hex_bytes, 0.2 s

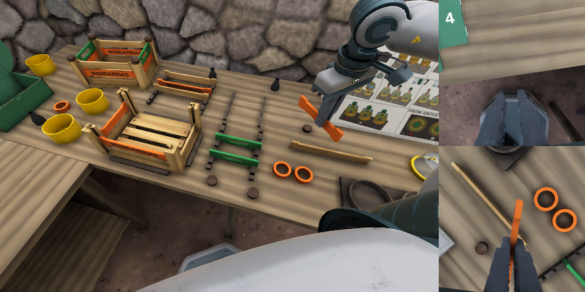R 291 393 369, 10 99 3, -91 10 -40, 7. L -518 341 100, 0 100 0, 28 0 96, 18. Base. Head -18 54. Camera 560, 0 81 58, 100 0 0

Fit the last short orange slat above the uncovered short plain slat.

700A8477A818833949FFF800800800800800800DC6800800800800800
